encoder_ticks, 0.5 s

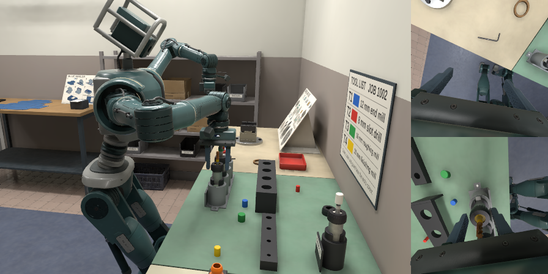R joints 98 67 -95 128 -86 90 160, 351 -255 134, 0 0 -100, -99 16 0, 50. L joints -27 127 42 126 122 -78 54, 341 239 231, 0 0 -100, 0 -100 0, 110. Torso joints 396. Base. Camera 286 -1251 512, 2 96 -27, 100 -3 0
3165,2814,972,3505,1074,3076,3869,50,1743,3494,2520,3478,3433,1159,2661,110,396,0,0,2048

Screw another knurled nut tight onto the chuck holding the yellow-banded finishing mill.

3153,2814,985,3506,1073,3081,3636,50,1743,3494,2520,3478,3433,1159,2661,110,396,0,0,2048
